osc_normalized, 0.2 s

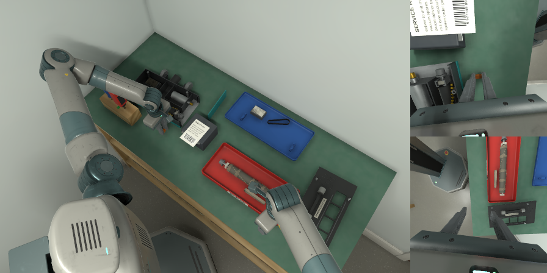R 504 -37 266, 0 0 -100, 94 33 0, 72. L 285 548 27, -1 0 -100, -81 -59 1, 19. Base. Camera 303 -175 1297, 10 43 -89, 93 -36 -7

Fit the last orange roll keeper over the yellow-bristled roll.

[0.000, 0.000, 0.000, 0.000, 0.000, 0.000, -0.13, -0.004, 0.000, 0.055, 0.000, 0.000, 0.000, 1.00, 0.000, 0.000, 0.000]
